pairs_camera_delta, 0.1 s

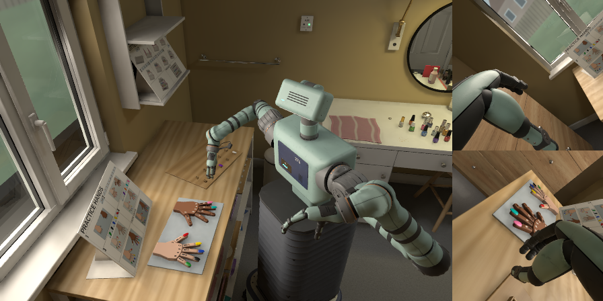R -67 122 1677, 2 84 54, -30 52 -80, 21, tips 13 22 104, 18 56 105, 3 56 105. L 194 212 870, -39 76 51, 92 30 26, 81, tips 13 10 103, 18 -89 104, 3 -90 105. Base. Camera 1930, -3 -82 -58

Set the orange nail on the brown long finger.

R: position x=-3 y=-30 z=+48 rotation rx=+0.7 ry=+3.6 rz=+2.3 grip=+1 thumb thumb_x=+0 thumb_y=+0 thumb_z=+0 index index_x=+0 index_y=+0 index_z=+0 middle middle_x=+0 middle_y=+0 middle_z=+0 | L: position x=+0 y=+0 z=+0 rotation rx=+0.0 ry=+0.0 rz=-0.1 thumb thumb_x=+0 thumb_y=+0 thumb_z=+0 index index_x=+0 index_y=+0 index_z=+0 | base forward=+0 left=+0 turn_left=+0.0
